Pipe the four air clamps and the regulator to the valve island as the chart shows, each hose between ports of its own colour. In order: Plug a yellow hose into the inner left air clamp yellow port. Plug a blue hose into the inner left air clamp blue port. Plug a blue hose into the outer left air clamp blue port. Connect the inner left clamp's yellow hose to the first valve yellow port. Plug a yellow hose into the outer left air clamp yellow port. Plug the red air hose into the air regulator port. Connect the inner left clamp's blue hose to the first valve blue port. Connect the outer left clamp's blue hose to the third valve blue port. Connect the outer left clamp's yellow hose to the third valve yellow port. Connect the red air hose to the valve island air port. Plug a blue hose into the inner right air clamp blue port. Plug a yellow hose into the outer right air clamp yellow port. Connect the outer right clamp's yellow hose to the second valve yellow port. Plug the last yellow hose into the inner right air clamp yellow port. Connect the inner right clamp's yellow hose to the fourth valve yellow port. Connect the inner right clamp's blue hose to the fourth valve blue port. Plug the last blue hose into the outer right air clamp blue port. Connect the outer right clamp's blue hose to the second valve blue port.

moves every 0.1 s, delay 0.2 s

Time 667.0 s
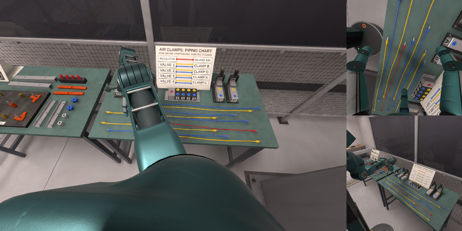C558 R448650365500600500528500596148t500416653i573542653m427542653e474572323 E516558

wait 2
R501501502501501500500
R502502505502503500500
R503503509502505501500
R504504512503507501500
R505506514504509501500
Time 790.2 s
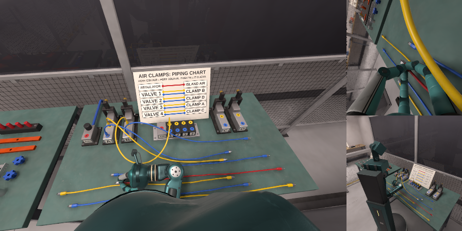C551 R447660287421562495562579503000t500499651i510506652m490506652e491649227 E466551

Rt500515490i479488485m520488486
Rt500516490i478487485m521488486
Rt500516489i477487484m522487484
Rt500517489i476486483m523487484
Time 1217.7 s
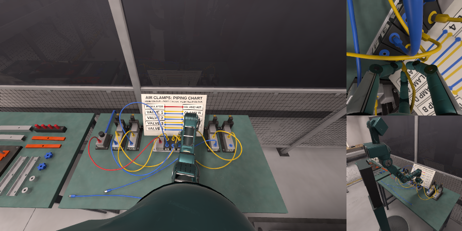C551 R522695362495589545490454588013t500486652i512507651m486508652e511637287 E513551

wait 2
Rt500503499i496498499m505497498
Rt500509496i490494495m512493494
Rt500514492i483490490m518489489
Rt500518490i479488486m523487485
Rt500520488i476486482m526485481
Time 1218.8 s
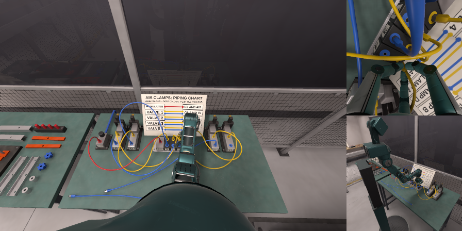C551 R522696362495589545490455589007t500489651i510506650m488507651e511637287 E513551

R498510501t500524484i470483475m532482474
R498514502t500526481i468481471m535480469
R498515502t500527481i466481469m536479468
R498515502
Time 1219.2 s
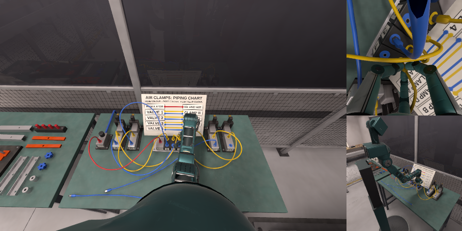C551 R522697363495589546490454588006t500491650i510506650m488507651e511637288 E513551

hold
hold
hold
hold
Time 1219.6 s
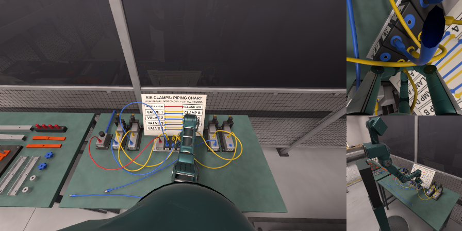C551 R522698363495589546490454588006t500491649i510506650m488507651e511637288 E513551

hold
R499509503
R499507503
R499504502
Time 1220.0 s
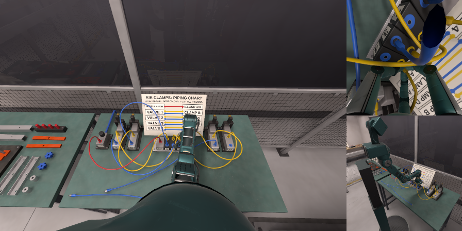C551 R522698363495589546490454588006t500491649i510506650m488507651e511637288 E513551

R499501502
R499499502
R499498502
hold
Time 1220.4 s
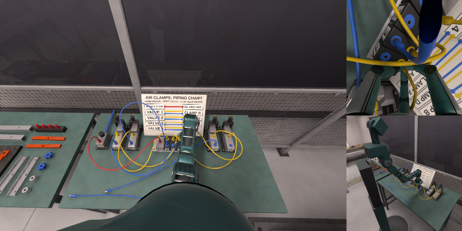C551 R521697362495589545490455589006t500491649i510506650m488507651e511637286 E513551

hold
hold
hold
hold
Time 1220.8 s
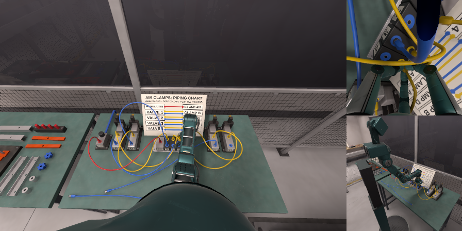C551 R521697362495589545490455589006t500491649i510506650m488507651e511637287 E513551

Rt500526482i467481470m535480468
Rt500518489i475485480m527484479
R499496501502500500500t500502498i493496495m509495494
R499492500504500500500t500490503i507504502m495503501
R500485498506499499500t500488502i509505502m493504501
R500478495509499498500t500489502i510506502m492504501
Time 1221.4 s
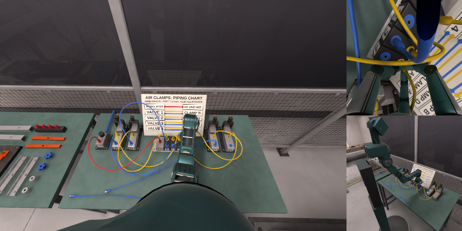C551 R521697361495588547490453588010t500487651i511506650m487507651e511638284 E513551

R501475489512499498500t500494501i506503502m493504502
R502471486515499497500t500499500m495503501
R502466483517499496500t500501500i499500500m496502501
R503463481517499495500t500502500
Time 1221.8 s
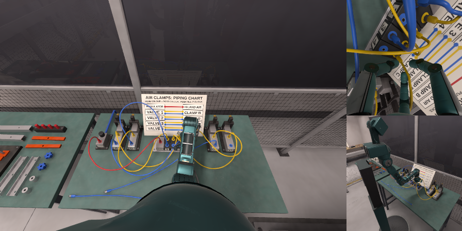C551 R522684357498577563486437576029t500477652i519511653m480511653e509644274 E513551

R503463478517498494500m499501500
R502466478516498494500m501500500
R501474483512499496500m502499500
R501483489507500497500m503498500
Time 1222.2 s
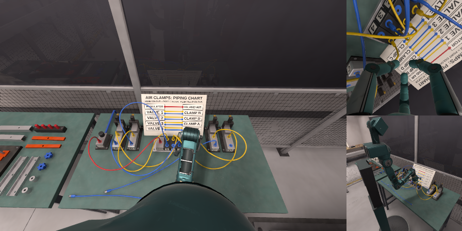C551 R523669350501562579479423561028t500479652i519511653m479512653e507649257 E513551

R501493495503500498500
hold
hold
hold
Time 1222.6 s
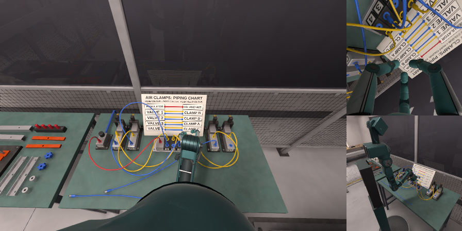C551 R523665347503556582477420555026t500479652i518511653m482511653e506650252 E513551

hold
hold
hold
hold
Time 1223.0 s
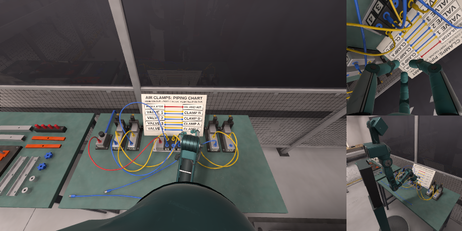C551 R523665347503556583477420555026t500479652i518511653m482511653e506650253 E513551

R493499498501502504500
R485499494502504508500
R475499487502506513500
R465499482502509518500
R455501478501512523500
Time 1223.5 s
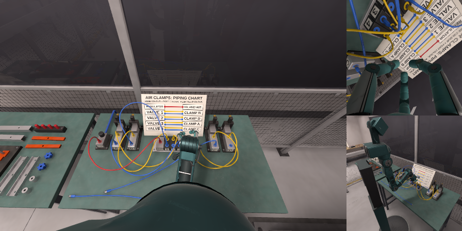C551 R519664345502555583485418555026t500479652i518511653m482511653e505650249 E513551

R449503475498513526500
R448504473494513527500
R449506472491513527500
R450507472486512528500
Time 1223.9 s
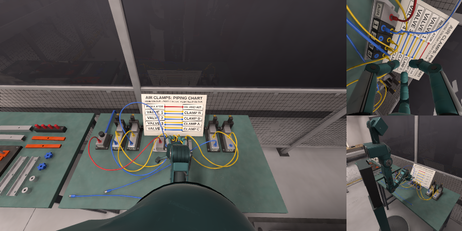C551 R496665334498557582529422555026t500479652i518511653m482511653e504650239 E513551

R451506471483511527500
R452505472480510526500
R454505472477509526500
R455503473475508525500
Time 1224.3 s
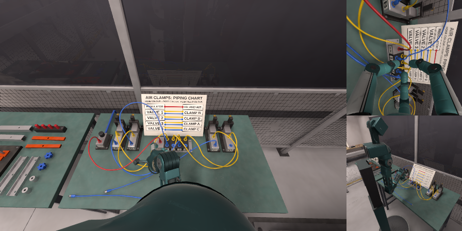C551 R475668321487572568565454561026t500479652i518511653m482511653e505650236 E513551

R456502473474506523500
R458503474473505522500
R460503474472505522500
R461503475471505522500
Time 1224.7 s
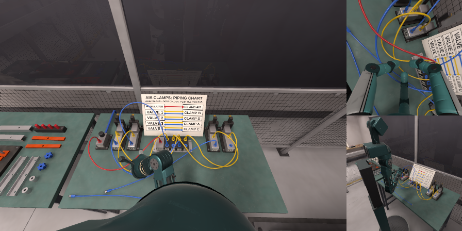C551 R457670310469584544579497562026t500479652i518511653m482511653e504650238 E513551

R461504475471505521500
R462505476471505521500
R463507476471505520500
R468511479474505518500
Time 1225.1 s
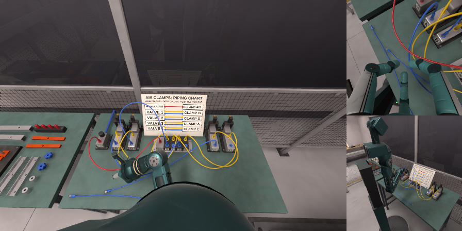C551 R440671298445583511577545546026t500479652i518511653m482511653e504650239 E513551

R472516482477504515500
R480524487483503511500
R487532492489502507500
R494540496495501504500
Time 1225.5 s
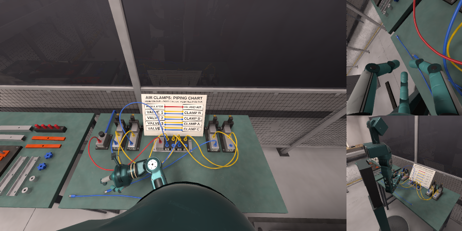C551 R426677288426566487564575519026t500479652i518511653m482511653e505650238 E513551

R498544499
R500541500
R500534500
R500524500
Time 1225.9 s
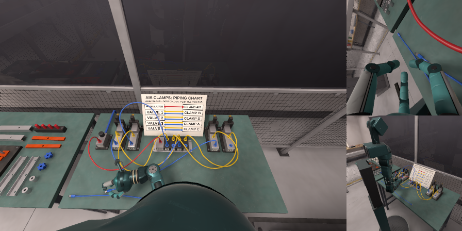C551 R423694286423561483560579512026t500479652i518511653m482511653e503650242 E513551

R500516500
R501508500
hold
R500500500
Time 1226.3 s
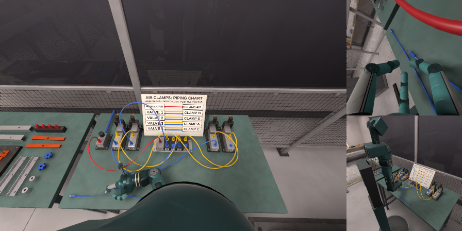C551 R423703286423561484560579513026t500479652i518511653m482511653e502650245 E513551

hold
hold
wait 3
R496502502
R491505504500499500500
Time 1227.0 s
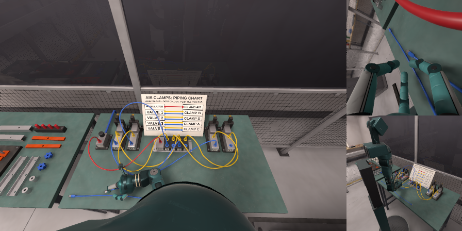C551 R423703286423562484560579513026t500479652i518511653m482511653e502650245 E513551

R484509506500497500500
R479512508500497500500
R481513508500497500500
R486512506
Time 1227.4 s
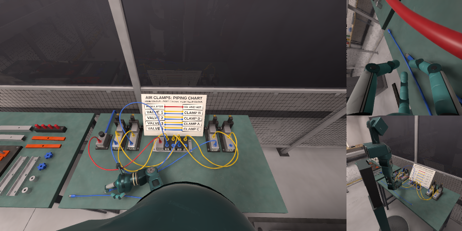C551 R416708289424562481560579515026t500479652i518511653m482511653e497649253 E513551

R491508507
R496504508500501500500
R498502509500502500500
R498501508500502500500
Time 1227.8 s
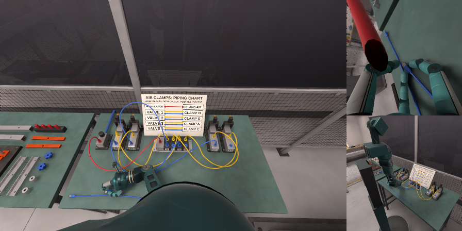C551 R413711292424561481560579515026t500479652i518511653m482511653e492647261 E513551

R499501505m500500499
R500502500500501500500
R501504497
R501505496
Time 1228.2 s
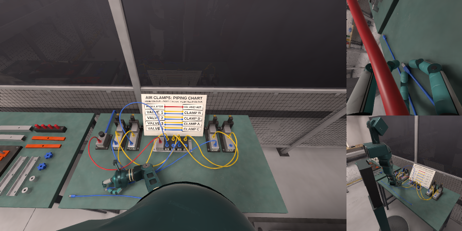C551 R412711294423561482560579514026t500479652i518511653m482510652e492647263 E513551

R500505498
R500504500
hold
Rm499500501
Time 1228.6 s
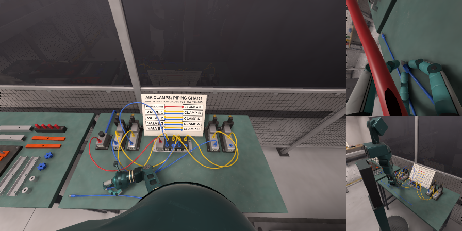C551 R412713293423561482559579514025t500479652i517510652m482510652e491646264 E513551

hold
R500502499i502501501
hold
Rm498501501
hold
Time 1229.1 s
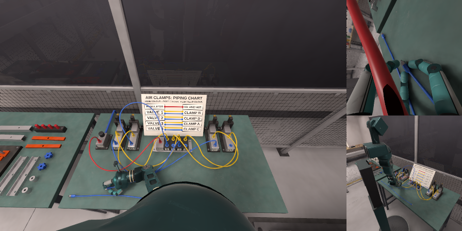C551 R412713293423561482559579514024t500479652i517510652m483510652e491646264 E513551

Ri503502501m497501502
hold
hold
Rt500502500i500500501m500500501
Rt500505500i497498501m504498500
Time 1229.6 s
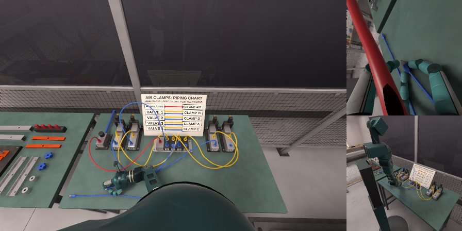C551 R412713293423561482559579514024t500479652i517510652m483510652e491646264 E513551

Rt500505500
Rt500505500i496498500m505497500
Rt500505500i496498500m504497500
Rt500505500i498499500m501500500
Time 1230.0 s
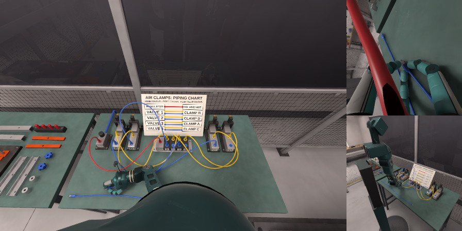C551 R412713293423561482560579514014t500485653i514508652m487508653e491646264 E513551

Rt500505500i501500500
Rt500505500
Rt500505500
R500501500t500505500
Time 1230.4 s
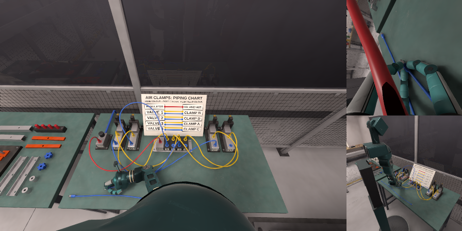C551 R412713293423561482560579514010t500490653i513508652m487507653e491646264 E513551

Rt500506496i490494495m510494495
Rt500518488i476486484m525486483
Rt500527478i464479469m536479468
Rt500526479i463479466m536479466
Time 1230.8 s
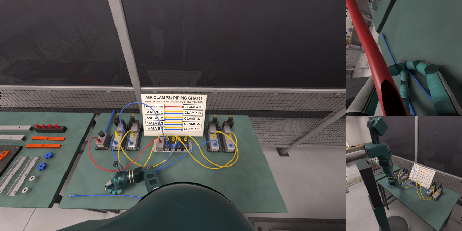C551 R412713293423561482560579514005t500495651i512507652m489506652e491646264 E513551

Rt500523482
Ri466481469m535480468
hold
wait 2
R501500499
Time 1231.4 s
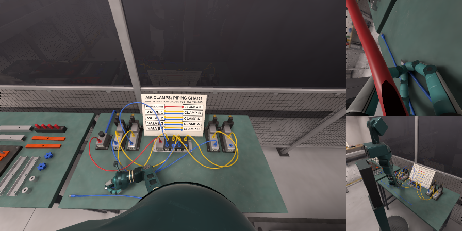C551 R412713293423561482560579514000t500501647i510506651m491505651e491646264 E513551

R501497499
R501493498
R501489496
R503487491
